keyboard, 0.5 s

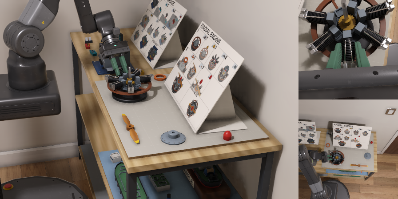R -98 751 1758, 33 78 -54, -86 1 -51, 25. Base. Camera 836, 1 44 90, 100 -1 0

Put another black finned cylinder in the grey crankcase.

> f4 s1 x7
